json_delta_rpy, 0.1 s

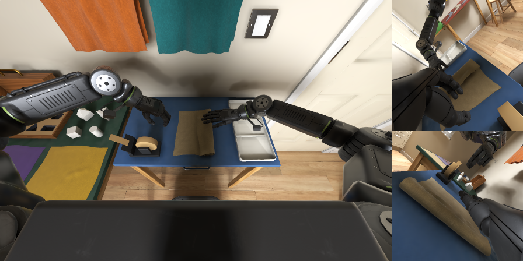R 460 -106 826, 1 33 -94, 3 94 33, 25, tips 47 87 62, 22 121 81, 4 129 85, -14 122 81, -34 103 72. L 403 139 937, 0 0 -100, 0 100 0, 30, tips 12 -18 105, 20 -61 105, 5 -61 105, -8 -33 55, -18 -33 50. Base. Head 0 58. Camera 122 0 1336, 53 0 -85, 0 -100 0

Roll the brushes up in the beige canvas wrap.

{"right": {"position": {"x": 4.6, "y": 8.0, "z": 10.8}, "rotation": {"roll": -2.0, "pitch": -0.1, "yaw": -0.1}, "grip": 0.30}}
